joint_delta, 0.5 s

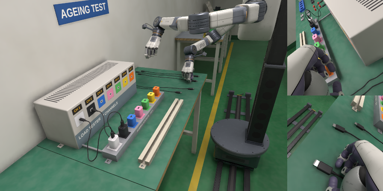R joints 45 -2 -79 73 64 -55 -23, 385 209 -1, -12 -1 -99, -1 100 -1, 10, tips 18 29 106, 18 65 108, 6 43 74, -10 40 66, -21 39 59. L joints 86 49 -93 86 54 -101 127, 611 401 214, 13 0 -99, 0 -100 0, 10, tips 17 -29 106, 18 -65 107, 6 -43 75, -10 -41 66, -21 -39 60. Torso joints 756. Base. Camera 103 1477 608, 41 -77 -49, -90 -43 -7

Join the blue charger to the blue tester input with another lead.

R494502499493503507491493t499505500i500495500m500501500r500500499l500500500 L500499500496500502498499t500500500i500500500m500499499r500500500l500500499
